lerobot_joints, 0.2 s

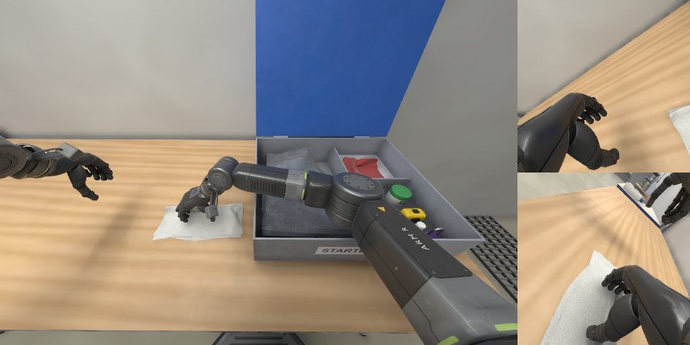R joints 81 -1 -87 75 86 -52 -18, 434 200 25, 0 3 -100, 0 100 3, 72, tips 15 3 125, 21 90 125, 4 91 125, -13 90 122, -28 93 108. L joints 107 89 -91 114 72 -69 38, 449 445 167, 0 0 -100, -99 -17 0, 59, tips 15 -10 124, 21 -84 125, 4 -84 126, -12 -85 122, -28 -87 109. Torso joints 235. Base. Head 0 38. Camera 126 4 527, 72 0 -69, 0 -100 0
{"right_j1.pos": 80.8, "right_j2.pos": -0.5, "right_j3.pos": -87.4, "right_j4.pos": 75.3, "right_j5.pos": 86.5, "right_j6.pos": -51.7, "right_j7.pos": -18.2, "right_grip.pos": 75, "right_thumb_x.pos": 14.8, "right_thumb_y.pos": 3.1, "right_thumb_z.pos": 124.7, "right_index_x.pos": 20.9, "right_index_y.pos": 90.0, "right_index_z.pos": 125.2, "right_middle_x.pos": 3.8, "right_middle_y.pos": 91.0, "right_middle_z.pos": 125.2, "right_ring_x.pos": -12.9, "right_ring_y.pos": 90.4, "right_ring_z.pos": 121.7, "right_little_x.pos": -27.6, "right_little_y.pos": 92.7, "right_little_z.pos": 108.0, "left_j1.pos": 106.7, "left_j2.pos": 88.7, "left_j3.pos": -91.4, "left_j4.pos": 113.8, "left_j5.pos": 72.4, "left_j6.pos": -68.7, "left_j7.pos": 37.7, "left_grip.pos": 62, "left_thumb_x.pos": 14.9, "left_thumb_y.pos": -9.8, "left_thumb_z.pos": 124.2, "left_index_x.pos": 21.4, "left_index_y.pos": -84.0, "left_index_z.pos": 125.3, "left_middle_x.pos": 4.1, "left_middle_y.pos": -84.3, "left_middle_z.pos": 125.5, "left_ring_x.pos": -12.4, "left_ring_y.pos": -84.7, "left_ring_z.pos": 121.6, "left_little_x.pos": -27.7, "left_little_y.pos": -87.0, "left_little_z.pos": 109.4, "t1.pos": 234.9, "forward.pos": 0.0, "left.pos": 0.0, "turn_left.pos": 0.0, "pan.pos": 0.1, "tilt.pos": 38.1}

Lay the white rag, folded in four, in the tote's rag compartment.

{"right_j1.pos": 80.7, "right_j2.pos": -0.4, "right_j3.pos": -87.4, "right_j4.pos": 75.2, "right_j5.pos": 86.4, "right_j6.pos": -51.6, "right_j7.pos": -18.3, "right_grip.pos": 75, "right_thumb_x.pos": 14.6, "right_thumb_y.pos": 3.2, "right_thumb_z.pos": 124.7, "right_index_x.pos": 20.8, "right_index_y.pos": 90.2, "right_index_z.pos": 125.2, "right_middle_x.pos": 3.9, "right_middle_y.pos": 91.2, "right_middle_z.pos": 125.1, "right_ring_x.pos": -12.9, "right_ring_y.pos": 90.6, "right_ring_z.pos": 121.7, "right_little_x.pos": -27.5, "right_little_y.pos": 92.8, "right_little_z.pos": 108.2, "left_j1.pos": 106.7, "left_j2.pos": 88.7, "left_j3.pos": -91.4, "left_j4.pos": 113.8, "left_j5.pos": 72.4, "left_j6.pos": -68.7, "left_j7.pos": 37.7, "left_grip.pos": 62, "left_thumb_x.pos": 14.9, "left_thumb_y.pos": -9.6, "left_thumb_z.pos": 124.1, "left_index_x.pos": 21.4, "left_index_y.pos": -84.2, "left_index_z.pos": 125.3, "left_middle_x.pos": 4.1, "left_middle_y.pos": -84.5, "left_middle_z.pos": 125.6, "left_ring_x.pos": -12.4, "left_ring_y.pos": -84.5, "left_ring_z.pos": 121.6, "left_little_x.pos": -27.9, "left_little_y.pos": -86.7, "left_little_z.pos": 109.3, "t1.pos": 234.9, "forward.pos": 0.0, "left.pos": -0.1, "turn_left.pos": 0.0, "pan.pos": 0.2, "tilt.pos": 38.0}
